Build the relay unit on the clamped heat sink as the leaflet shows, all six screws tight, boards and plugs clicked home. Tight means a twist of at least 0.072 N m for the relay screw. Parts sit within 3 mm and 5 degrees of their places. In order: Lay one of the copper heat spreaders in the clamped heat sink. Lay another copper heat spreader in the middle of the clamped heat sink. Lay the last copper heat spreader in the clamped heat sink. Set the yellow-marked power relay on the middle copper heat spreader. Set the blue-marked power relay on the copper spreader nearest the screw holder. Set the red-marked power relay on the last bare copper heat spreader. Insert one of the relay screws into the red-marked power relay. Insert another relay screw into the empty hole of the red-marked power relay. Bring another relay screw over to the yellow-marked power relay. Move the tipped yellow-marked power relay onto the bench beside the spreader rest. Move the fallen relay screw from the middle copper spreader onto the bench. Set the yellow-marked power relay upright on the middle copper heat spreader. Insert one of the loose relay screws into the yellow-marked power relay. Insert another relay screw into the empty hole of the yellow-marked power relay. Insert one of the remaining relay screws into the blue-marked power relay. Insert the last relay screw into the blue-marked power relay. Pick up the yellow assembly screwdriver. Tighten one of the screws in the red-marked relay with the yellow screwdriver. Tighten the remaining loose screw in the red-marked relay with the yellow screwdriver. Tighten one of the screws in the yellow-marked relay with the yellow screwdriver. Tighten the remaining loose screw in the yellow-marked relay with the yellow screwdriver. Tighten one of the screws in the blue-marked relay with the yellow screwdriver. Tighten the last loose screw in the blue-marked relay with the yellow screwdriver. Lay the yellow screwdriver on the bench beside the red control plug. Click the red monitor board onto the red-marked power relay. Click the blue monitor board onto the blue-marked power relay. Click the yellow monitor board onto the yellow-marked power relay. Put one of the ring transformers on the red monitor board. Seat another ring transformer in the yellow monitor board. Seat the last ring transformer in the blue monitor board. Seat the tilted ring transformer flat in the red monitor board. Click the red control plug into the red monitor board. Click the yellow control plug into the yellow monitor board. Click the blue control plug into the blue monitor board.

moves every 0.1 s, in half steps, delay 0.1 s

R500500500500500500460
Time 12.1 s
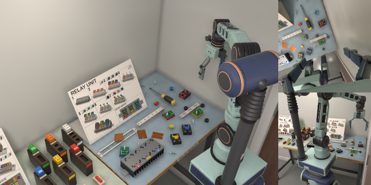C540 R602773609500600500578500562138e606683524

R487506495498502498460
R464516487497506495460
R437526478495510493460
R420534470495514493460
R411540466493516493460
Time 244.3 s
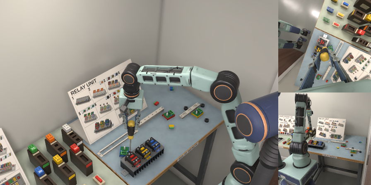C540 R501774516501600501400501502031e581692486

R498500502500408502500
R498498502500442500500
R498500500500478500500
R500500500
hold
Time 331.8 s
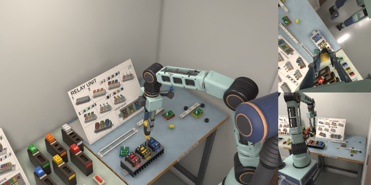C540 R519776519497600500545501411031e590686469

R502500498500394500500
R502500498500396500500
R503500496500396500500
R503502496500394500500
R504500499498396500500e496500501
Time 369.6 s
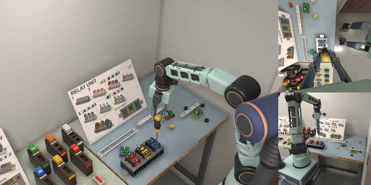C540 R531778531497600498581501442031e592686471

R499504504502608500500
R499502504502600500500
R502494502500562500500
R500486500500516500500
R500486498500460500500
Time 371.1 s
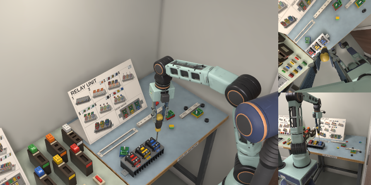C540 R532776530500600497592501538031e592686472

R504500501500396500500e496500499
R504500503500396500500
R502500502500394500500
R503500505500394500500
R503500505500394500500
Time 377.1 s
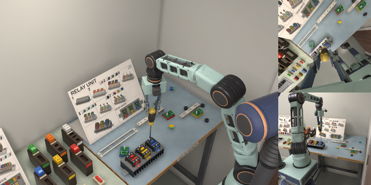C540 R524774538500600497594501533031e582690477

R504500501500400500500
R502500502500402498500
R504500503500402498500
R504500503500400500500
R504500503500402500500
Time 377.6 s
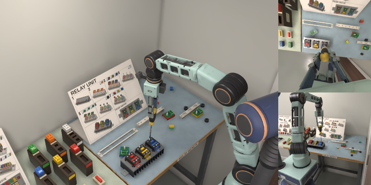C540 R525775539503600498529501596031e584689479

R502500502500404500500
R501500504500404500500
R499500504498402500500e502500500
R500500502500402500500
R498500502500402500500
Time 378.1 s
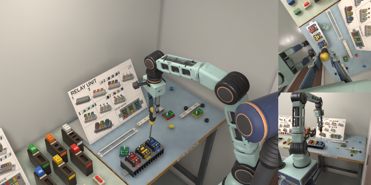C540 R525775540503600500443502582031e586689481

R499500504500400500500
R499500506500402500500
R497500504500402500500
R496500499500406500500
R498500500500442500500
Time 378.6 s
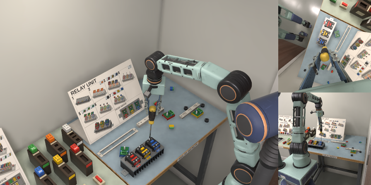C540 R525775541502600503400502504031e588689482

R500500500500478500500
hold
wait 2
R498502500
R498506502
R498512502
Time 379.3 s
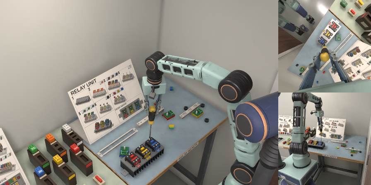C540 R524775540501600503401502486031e589689482

R500514500500506500500
R502510498500544500500
R503508496500584500500
R503508496500600500500
R503508496500606500500
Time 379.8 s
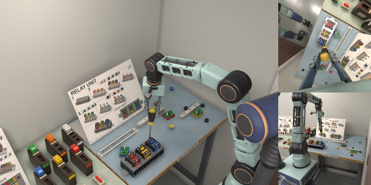C540 R524777540502600503401501517031e588689482

R503508496500606500500
R501506496500608500500e483504491
R501506496500606500500
R499506496500606500500
R499506496500606500500
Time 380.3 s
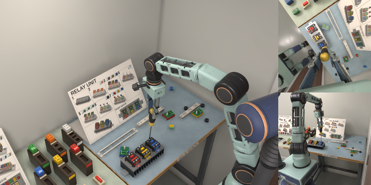C540 R525777539503600501459501591031e585689480

R499506496498608500500
R498506498498606500500
R496506497498606500500
R496506497500604500500
R496506497500608500500
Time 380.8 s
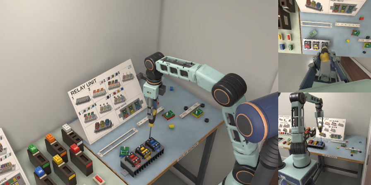C540 R524777539502600497553501585031e583690479

R496506497500606500500
R496506499498604500500e486502487
R496506501498606500500
R496506501500606500500
R496506499500604500500
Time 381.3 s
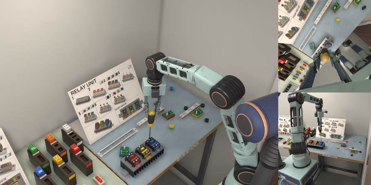C540 R523777539499600497600501502031e580690476

R498506502500606500500
R497506504500606500500
R497506504500606502500
R500504502500606502500
R500504502500600500500e483506482
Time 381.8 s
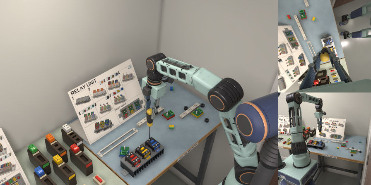C540 R523777539497600500558501419031e579690473

R498494502500562500500
R498486500500516500500
R500488498500460500500
R502496498498418500500
R500500498498400500500
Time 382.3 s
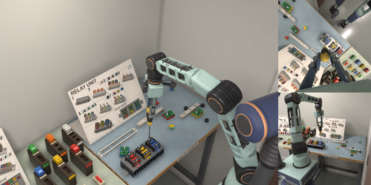C540 R523775539497600501528502404031e578691471

R501500496498398500500
R503498494500396500500
R503500496500396500500
R502500498500396500500
R504500499500394500500
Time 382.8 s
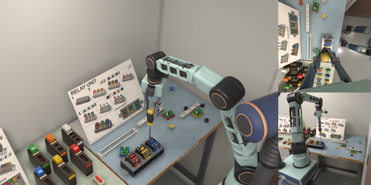C540 R523775538498600497594501467031e581690475

R504500499498396500500
R504500499498396500500e501500506
R504500501500396500500
R504500501500394500500
R506500503500396500500
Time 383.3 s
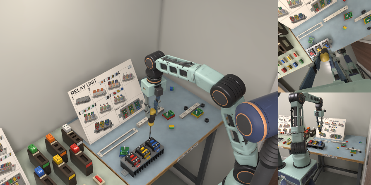C540 R524775538501600497579501561031e582690477

R504500503500396500500
R502500502500396500500
R501500504500394500500
R501500504500394500500
R501500504500396500500
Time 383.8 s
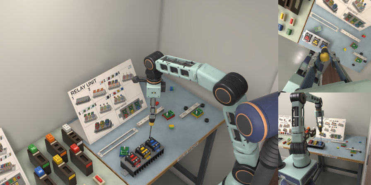C540 R525776539503600499493501600031e584689480

R500500502500396500500
R499500504500396500500
R497500504500394500500e504500501
R497500504500394500500
R496500501500394500500
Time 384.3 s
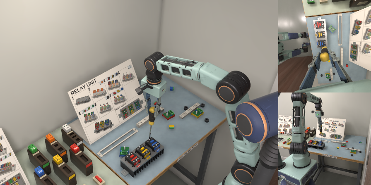C540 R525776540503600502414501551031e587689481

R498500502500402500500
R498508502500440500500
R500514500
R500512500
hold
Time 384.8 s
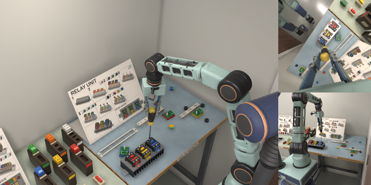C540 R524777540501600504401501486031e588689482

hold
R502506500500544500500
R502506498500588500500
R502506498500604500500
R502506498500606500500
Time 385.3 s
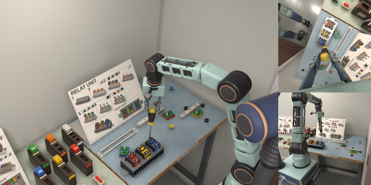C540 R524777540502600503401501517031e587689482

R503506496500608500500
R501506496500608500500
R501506496500606500500
R499506496500608500500e483504491
R499506496500608500500
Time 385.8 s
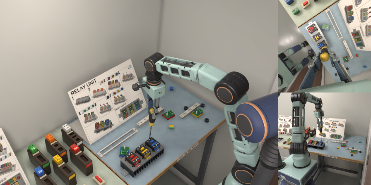C540 R525777540503600501459501591031e585689481

R497506495500608500500
R496506497500608500500
R496506497498606500500
R496506497500606500500
R496506497500608500500
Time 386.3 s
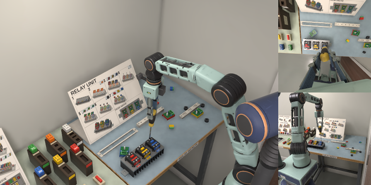C540 R524777539502600497553501585031e582690479

R496506499500606500500
R496506501498604500500
R496506501500606500500e486502487
R496506501500608500500
R496506501500606500500
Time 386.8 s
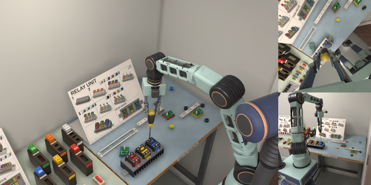C540 R524777539499600497600501503031e580690476

R496504501500606500500
R498504502500608500500
R497504504500608500500
R499504504500608500500
R499502504500600500500e483506480
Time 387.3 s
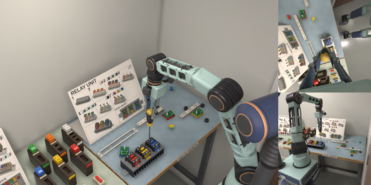C540 R523777539497600499558501419031e578691473

R500494502500564500500
R498486500500518500500
R498488498500462500500
R501496496500418500500
R501500496500400500500
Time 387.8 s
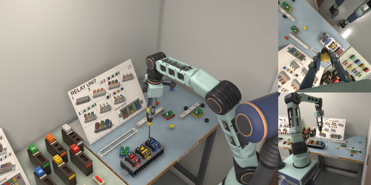C540 R523776540497600500527501404031e577691471

R503500496500396500500
R503500496498396500500
R503500496498394500500
R502500498500396500500
R504498499500396500500
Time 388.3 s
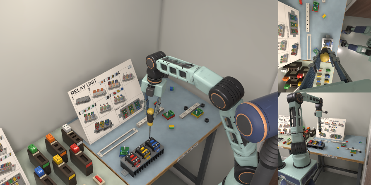C540 R523776539498600497595501468031e580690475

R504498499500394500500
R504500501500396500500e501500506
R504500501500396500500
R502500498498396500500
R504500501500394500500
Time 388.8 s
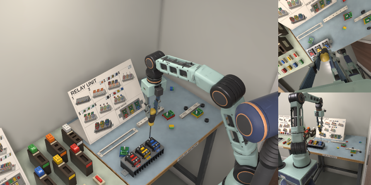C540 R524776538501600497580501560031e582690477

R504502503500398500500
R503500505500396500500
R501500504500396500500
R501500504500394500500
R502500502500394500500
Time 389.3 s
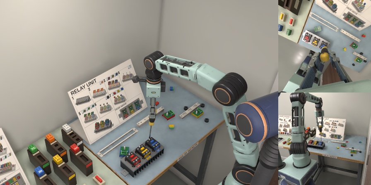C540 R525776539503600499494501600031e584689480

R499500504500394500500
R499500504500398500500
R497500504500394500500
R497500504500394500500e506498499
R497498504500396500500
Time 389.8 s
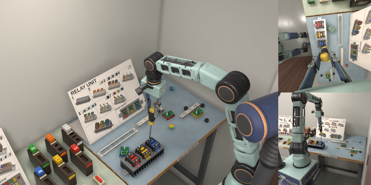C540 R525776540503600502414501550031e587689482

R496500501500404500500
R498508502500440500500
R500516500500476500500
hold
hold
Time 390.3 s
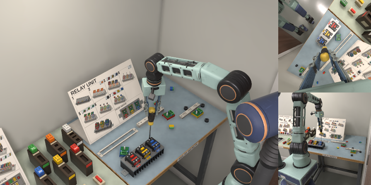C540 R524777541501600504401501486031e588689482

R500506500
hold
R500506500500508500500
R502506500500546500500
R502506500500584500500
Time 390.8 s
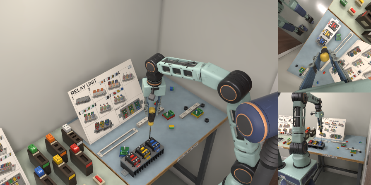C540 R524777541501600504400501492031e588689482

R502506498500602500500
R503506496500606500500
R503506496500608500500
R501506496500606500500
R499506496500606500500
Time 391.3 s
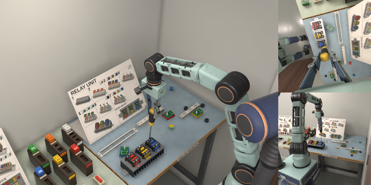C540 R525777540503600502434501575031e586689481

R499506496500608500500e483504491
R498506498500608500500
R498506498500608500500
R496506497500606500500
R496506497500608500500
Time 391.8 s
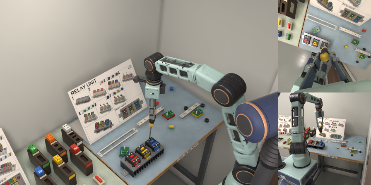C540 R525777539503600498526501597031e583690479

R496506497500608500500
R496506497500608500500
R496506499500608500500
R496506501500608500500
R496506501500608500500e487502485
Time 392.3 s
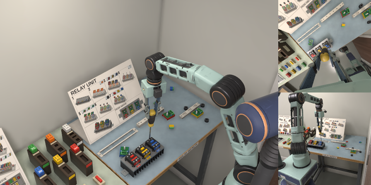C540 R524777538500600497595501532031e581690477

R496504501500608500500
R496504501500608500500
R495504503500608500500
R497504504502606500500
R497504504502608500500
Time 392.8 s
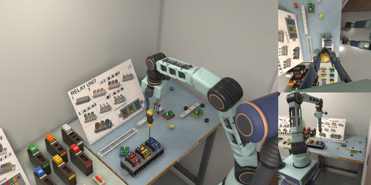C540 R523777539497600498579501439031e578691474

R499504504502608500500
R499502504500600500500
R499494504500564500500e489504486
R500486500500516500500
R498488498502460500500
